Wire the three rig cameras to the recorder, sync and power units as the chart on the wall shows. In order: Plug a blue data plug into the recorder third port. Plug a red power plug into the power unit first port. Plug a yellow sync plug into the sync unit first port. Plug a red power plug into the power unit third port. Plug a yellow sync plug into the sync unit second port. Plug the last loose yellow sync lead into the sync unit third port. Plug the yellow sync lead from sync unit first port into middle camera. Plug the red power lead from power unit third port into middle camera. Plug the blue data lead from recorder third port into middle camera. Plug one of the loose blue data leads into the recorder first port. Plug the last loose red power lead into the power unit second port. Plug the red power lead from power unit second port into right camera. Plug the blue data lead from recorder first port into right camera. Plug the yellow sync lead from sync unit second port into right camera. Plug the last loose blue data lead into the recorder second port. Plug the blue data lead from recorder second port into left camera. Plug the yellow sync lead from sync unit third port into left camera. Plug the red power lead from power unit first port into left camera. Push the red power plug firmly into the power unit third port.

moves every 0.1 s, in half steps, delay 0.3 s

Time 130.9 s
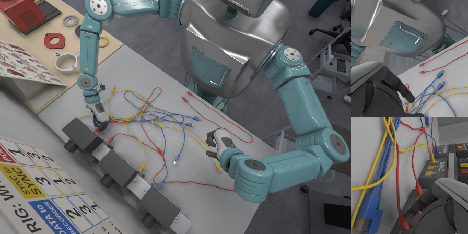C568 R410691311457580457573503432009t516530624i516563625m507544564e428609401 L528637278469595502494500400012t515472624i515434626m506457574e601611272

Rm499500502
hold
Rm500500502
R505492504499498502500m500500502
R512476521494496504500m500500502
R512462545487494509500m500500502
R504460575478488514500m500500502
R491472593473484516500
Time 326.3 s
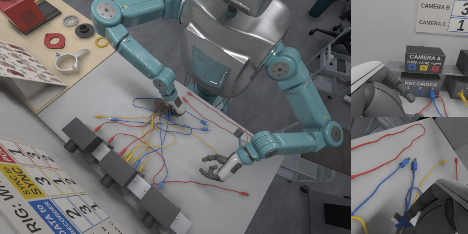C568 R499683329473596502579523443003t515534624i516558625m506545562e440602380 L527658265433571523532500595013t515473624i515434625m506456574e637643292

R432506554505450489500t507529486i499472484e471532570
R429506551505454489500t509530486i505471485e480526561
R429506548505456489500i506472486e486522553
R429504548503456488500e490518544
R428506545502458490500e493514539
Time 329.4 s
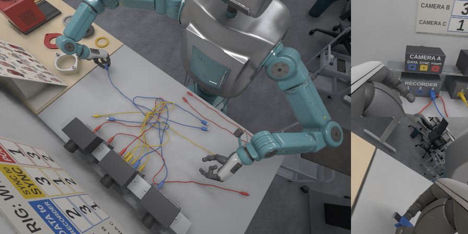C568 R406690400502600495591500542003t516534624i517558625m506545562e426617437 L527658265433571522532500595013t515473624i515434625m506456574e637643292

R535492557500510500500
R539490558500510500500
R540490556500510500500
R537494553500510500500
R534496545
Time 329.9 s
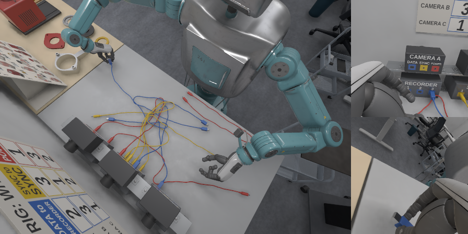C568 R411688410502600495593500537003t516534624i517558625m506545562e430617450 L527658265433571523532500595013t515473624i515434625m506456574e637643292

R540492514501500498500
R547488480501494498500
R557486454501488498500
R565486442500484500500
R563492432500484500500t502516495i502485494
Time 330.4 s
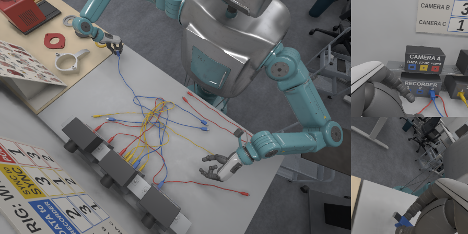C568 R422686421501600495595501531003t516534624i517558625m506545562e438617465 L527658265433571522532500595013t515473624i515434625m506456574e637643292

R556498425501484498500t502519493i502482492
R543504419499484497500t502518494i502483493e464490427
R532510413498484499500t502516494i503486494e464488417
R516516410500488500500t502519493i503482493e468492405
R503524410500492500500t502518494i503483494e475502404
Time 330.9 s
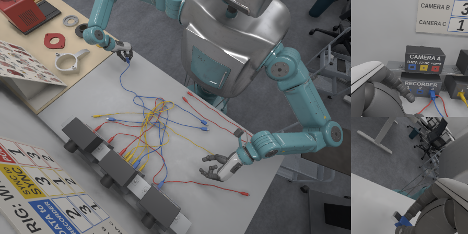C568 R436684407501600496591501542003t517534624i516558625m506545562e433617457 L527658265433571522532500595013t515473624i515434625m506456574e637643292

R491532421498496499500t501513495i502487495e483508410
R488540437t501517494i503483493
R492542461t502520492i504480491
R498536481t502524491i504478490
R498520495t502523491i503479490
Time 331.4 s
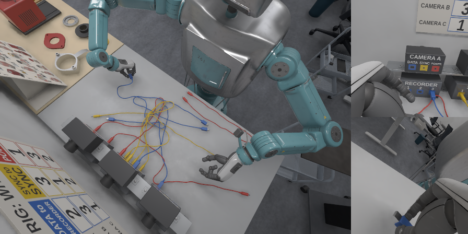C568 R441689382502600496585500552003t517534624i516558625m506545562e426616432 L527658265433571522532500595013t515473624i515434625m506456574e637643292

Rt501515495i499486494
R500500500t502514495i501487495
Ri502487495
Rt501510497i501490497 L499498502
Rt500504499i500497499 L490484511
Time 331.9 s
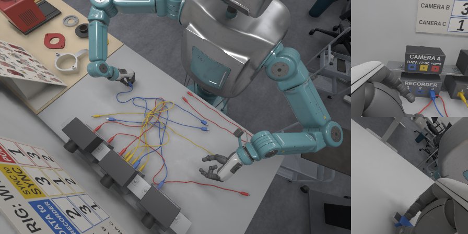C568 R440696377502600496585500552002t516534624i516558625m506545562e425619425 L527658265433571522532500595013t515473624i515434625m506456574e637643292

Rt499500500i500501500 L479468525
Rt500499500 L462464548
Rt500498500i500501500 L445468569
Rt500498500i500502500 L435478580
Rt500496500i500503500 L432488583
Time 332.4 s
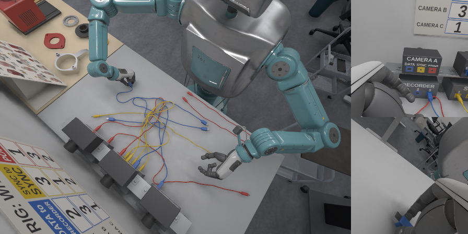C568 R440696377502600495585500552004t516533624i516560625m506545562e425619426 L525655267433571522532500595013t515473624i515434625m506456574e635644290

R500490500 L431494585
R500480500t500498500 L431498585e385530494
R496464500496504498500 L433502585e386524503
R490452502492510498500 L433504585e387524515
R480444504483520499500m500499504 L433508585e389522525
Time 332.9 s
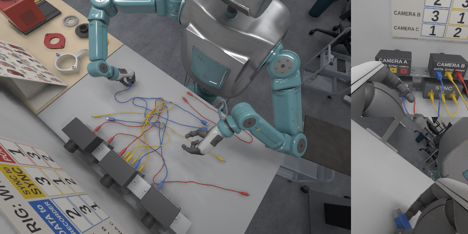C568 R440696377502600495585500552010t516529624i516563625m506545562e425619426 L509650288433571522532500595013t515473624i515434625m506456574e609656285

R469440505475528497500t499500500i499501500 L432510583e397516531
R454436505467536495500i500502500m500499508 L432514583502508501500e413514534
R442434506462542495500i500502500m500500505 L432516583503516504500e433512535
R433438506461546495500i500501500m500500503 L433522581503522504500e447512532
R427440505460546496500m500500502 L434522579503526504500e456510532
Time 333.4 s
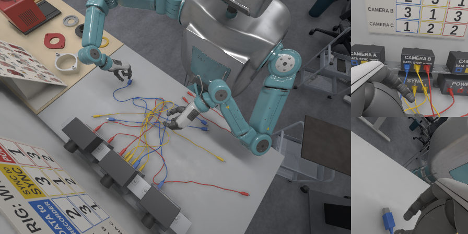C568 R436683377502599483592505540011t516528624i515564625m506544565e426615437 L491651310433571522532500595013t515473624i515434625m506456574e579662290

R422446505460546496500m500500502 L435526577503528504500e460510532
R423450503461544495500m500500502 L435528577505528504500e465510532
R430460502464540496500m500500502 L435534576505526504500e467510533
R437466503469534496500m500500502 L437538576505526504500e469508532
R444470502477524498500m500500502 L438542575505528504500
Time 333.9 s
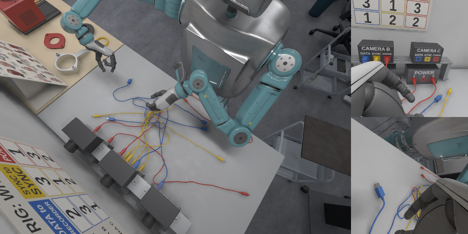C568 R417666377492586450600508497012t516528624i515566625m507543571e433614457 L473657333437569537550499587013t515473624i515434625m506456574e564664299

R451476501487516500500 L440548571504528506500
R470486499 L441556567504526506500e475504530
R490496498498502499500 L445564565503526504500e471484510
L452572555503526504500e468466494
L461574541505524504500e472464489
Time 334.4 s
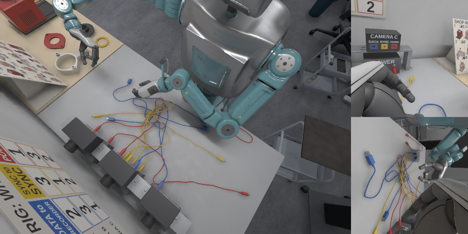C568 R401657377479573435596501470012t516528624i515566625m507543574e436615462 L458665352445565552568499573013t515473624i515434625m506456574e555666308

L475568526503518504500e483482499
L487556514502510501500e494502508
L496534505
hold
hold
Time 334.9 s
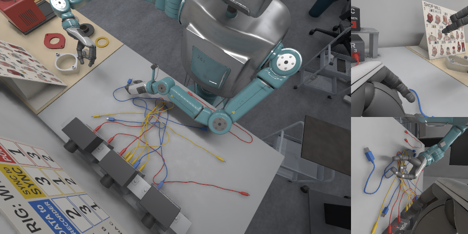C568 R399656377478572434595500469012t516528624i515566625m507543574e436615461 L445685368457562565584500555013t515473624i515434625m506456574e548660310

hold
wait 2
Le508514511
Le515530525
Le518538533
L494502504500504500500e508528530
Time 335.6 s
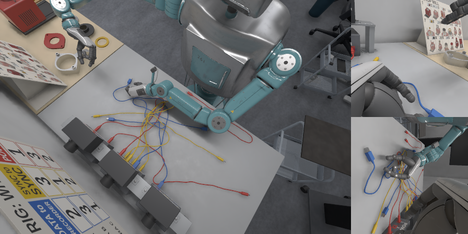C568 R399656377478572434595500469012t516528624i515566625m507543574e436615461 L445689368458562566584500554013t515473624i515434625m506456574e547662311

L468508520500520500500e465476512
L447514537498534499500
R499500502 L457516526496536500500
L480518506496534500500e455440496
L494518495498532499500e470462503
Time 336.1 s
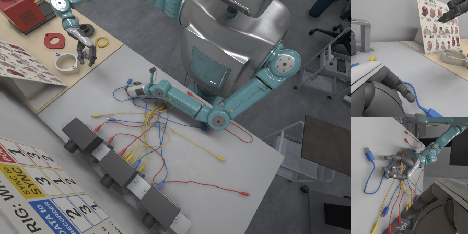C568 R399656377478572434595500469012t516528624i515566625m507543574e436615461 L442690371462562569588499548013t515473624i515434625m506456574e547665317

L495520496498526499500e482484516
L498520499497518501500e489498519
L509516500497506501500
L522508500500496500500
L529504498501492498500e525508465
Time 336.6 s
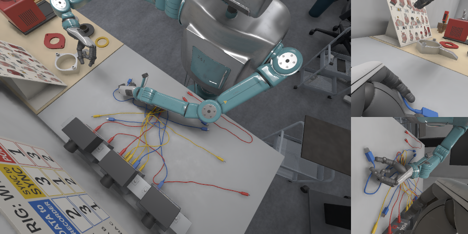C568 R399656377478572434595500469012t516528624i515566625m507543574e436615461 L437695374484564575598500520013t515473624i515434625m506456574e536652318

L531502499500490500500
L530502501500490500500
L528502502500492500500
L513500506500494500500e514516498
L498500513500494500500e501510512
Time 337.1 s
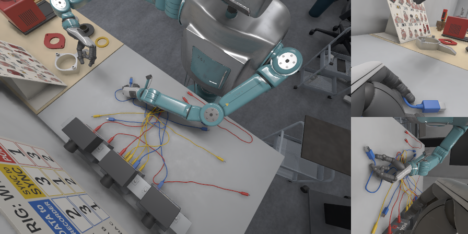C568 R399656377478572434595500469012t516528624i515566625m507543574e436615461 L442697373483564574597500522012t516472624i515434625m506456574e539654313

L489500519502494501500t499501501e495508520
L489500519e492508521
L493502510500498500500t499500501
hold
Lt498499500
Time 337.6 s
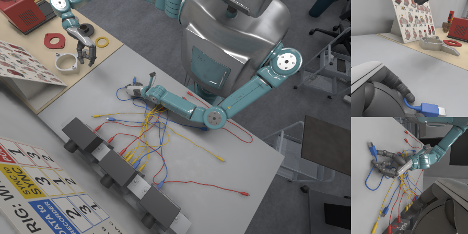C568 R399656377478572434595500469012t516528624i515566625m507543574e436615462 L444697376478564573596500529013t516473624i515434625m506456574e543658314

Lt498499499
L501502503500502500500
L501502503500514500500e487480494
L500502504500526500500t498500499e477464493
L499502502500530500500t497501500
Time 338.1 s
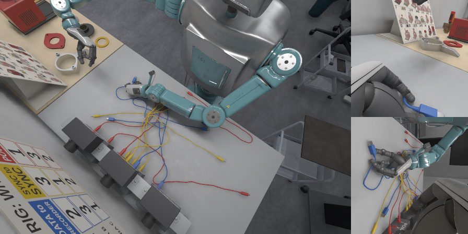C568 R399656377478572434595500469012t516528624i515566625m507543574e436615461 L444697377477564573596500530013t516473625i515434625m506456574e542659315

L500502500500532500500
L501502503500534500500
L504502506500534500500
L506502510502532501500t497502500
L510504511503532499500e469476538
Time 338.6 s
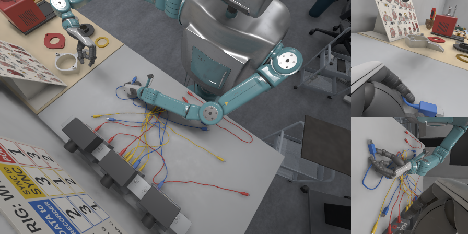C568 R399656377478572434595500468012t516528624i515566625m507543574e436615462 L444697378491564576599500512011t516472624i515434625m506456574e537653316

L509502509500526500500t498503501e469462523
Le482474509
L501502498t498504501
L501502498500500500500
hold
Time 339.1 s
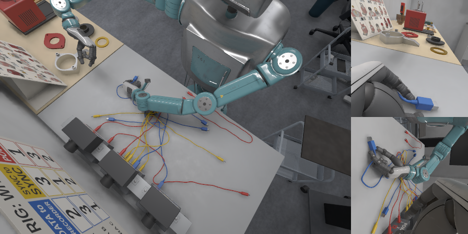C568 R399656377478572434595500468012t516528624i515566625m507543574e436615462 L446697380515563577598500481011t515471624i515434625m506456574e531650326

hold
R501500498
R504500495 L504502497 B500498500
R508500493 L507502494 B500495500
R511502492 L511502492 B500493500
R514500489 L514504489t498502500 B500491500
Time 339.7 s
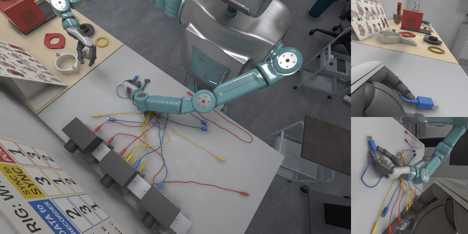C568 R399656377478572434595500469012t516528624i515566625m507543574e436615461 L447697380516563576598500480012t515473625i515434625m506456574e530649326

R518500486 L520504485 B501489500
R520500485 L521502483t497501499 B501487500
R522500482 L522502482 B500486500
R524500483 L525502481 B500485500
R526500483 L526502482 B500485500
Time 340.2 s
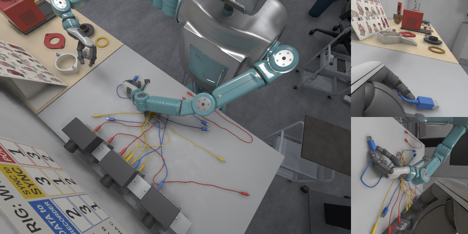C568 R399655377478572434595500469012t516528624i515566625m507543574e433615464 L446697380515563576598500480013t516474625i515434625m506456574e530650323

R524500483 L525502481t497500500 B501485500
R524500483 L524502483t497499500 B501486500
R521500483 L521502483 B500487500
R518500484 L520502485t497498500 B500489500
R517500488 L517502488t497497500 B500491500
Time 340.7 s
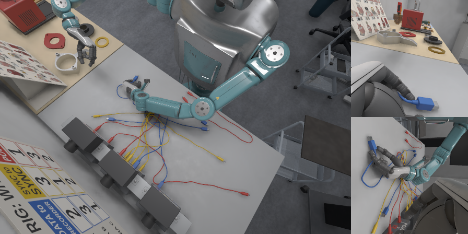C568 R399656377478572434595500468012t516528624i515566625m507543574e426615470 L446697380515563576598500480014t515475624i515434625m506456574e529651318

R513502491 L513502491t497497500e510496485 B500493500
R508500493 L510502494 B500495500
R504500497 B500497500
Lt497498500
hold
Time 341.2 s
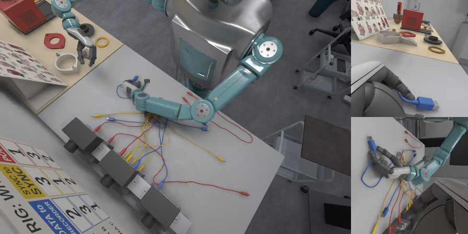C568 R399656377478572434595500469012t516528624i515566625m507543574e422615473 L446697380516563576598500480014t515474625i515434625m506456574e529651316

hold
L500504500t497498499
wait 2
L495500502500506500500
L490500502503512499500
L488502506503518499500
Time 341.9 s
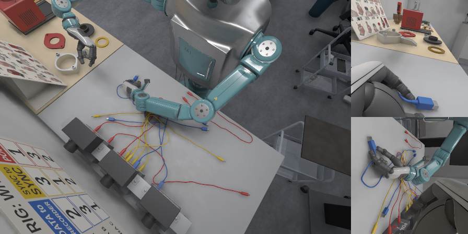C568 R399656377478572434595500469012t516528624i515566625m507543574e421615474 L446697380516563576598500480012t515472624i515434625m506456574e529651316

L489502510502520501500
L496502514500518500500
L501502516500512500500t498500500
L505502513
L506502512499502502500
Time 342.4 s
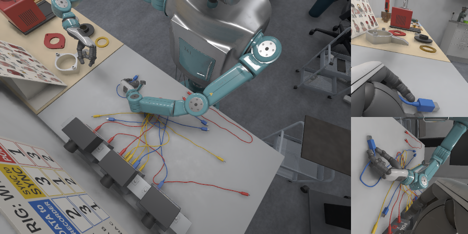C568 R399656377478572434595500469012t516528624i515566625m507543574e421615474 L445697381526561574594500467011t514472624i515434625m506456574e523651324

hold
Lt499502500
hold
Lt499503500
hold
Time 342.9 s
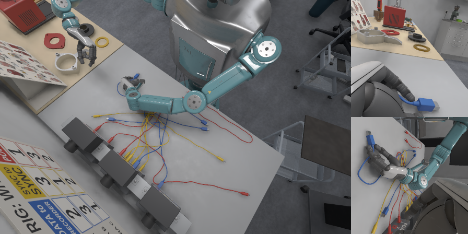C568 R399656377478572434595500469012t516528624i515566625m507543574e421615474 L446697384529562573593500463011t514471624i515434625m506456574e521651326

L498496499495500502500t499503501
L495490497489500504500t499503501
L495480497486502507500
L497474501483504508500t501499500
L501474512484504506500
L506480520487504505500
L508492521492506503500
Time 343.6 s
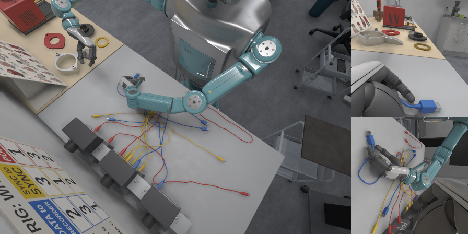C568 R399656377478572434595500469012t516528624i515566625m507543574e421615474 L445696383528566570593500463014t514474625i515434625m506456574e521648324

L506500516
L505504509
L503502504502502501500
hold
L500500500500500500500
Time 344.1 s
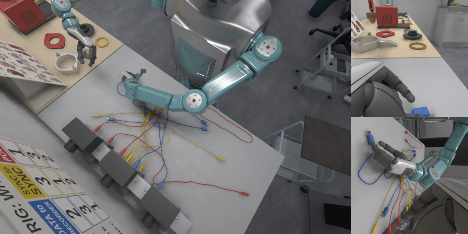C568 R399656377478572434595500469012t516528624i515566625m507543574e421615474 L446691387528575561591500459013t515473625i515434625m506456574e520644322

hold
hold
L501508503500504500500
L499518506500508500500
L499520506
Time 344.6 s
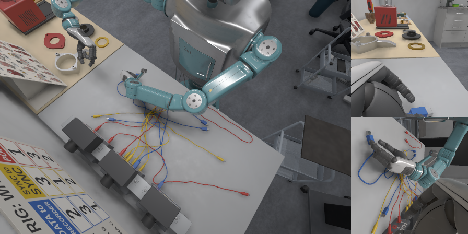C568 R399656377478572434595500469012t516528624i515566625m507543574e421615474 L446692387528574561591500458013t515473625i515434625m506456574e520644322

L499518502
L500514500
L500510500
hold
hold
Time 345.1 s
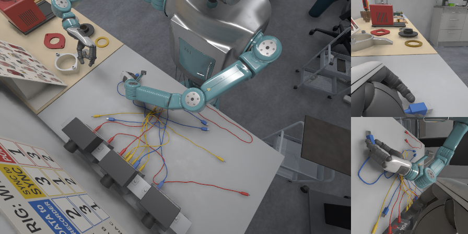C568 R399656377478572434595500469012t516528624i515566625m507543574e421615474 L446695388530574560589500455013t515473625i515434625m506456574e519646326

Lt500497500i500503500
Lt500495500i500505500
Lt499495500i500505500
Lt499495500i500505500
Lt499495500i500505500
Lt499495500i501506500
